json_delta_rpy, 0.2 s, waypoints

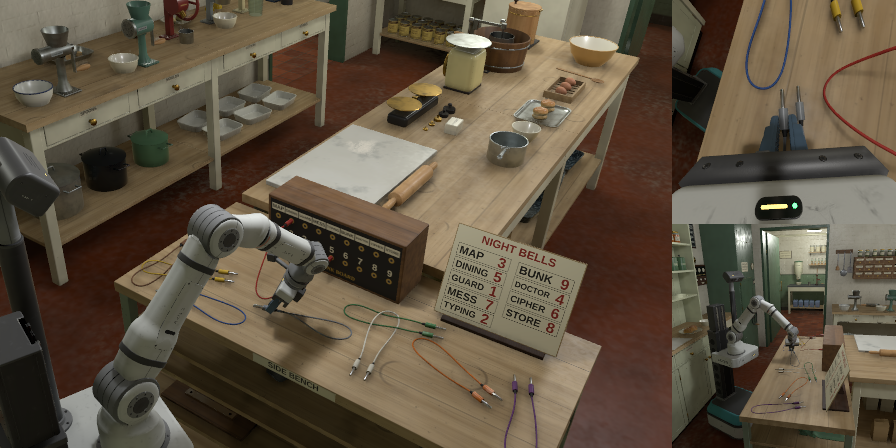R 544 166 43, -31 40 -86, 79 62 0, 13. Base. Camera -282 -1109 1297, 53 65 -54, 80 -60 6

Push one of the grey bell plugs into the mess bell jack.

{"arm": {"position": {"x": 12.4, "y": 6.2, "z": 29.7}, "rotation": {"roll": 0.0, "pitch": 0.0, "yaw": -11.0}, "grip": 0.00}}
